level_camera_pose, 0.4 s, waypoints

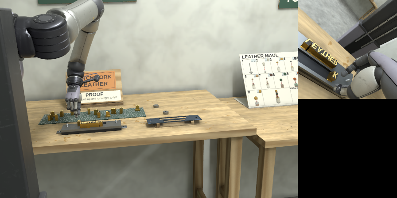R -296 375 1110, 2 100 -1, -6 -1 -100, 12, tips 12 19 104, 13 50 105, 5 37 53, -9 36 47. Base. Camera 435, -1 28 96, 100 3 0
R426594527502600499494499400012t500500500i500500500m500500500r500500500 B500500500

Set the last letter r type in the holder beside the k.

R422593537501600499434500425012i500499500
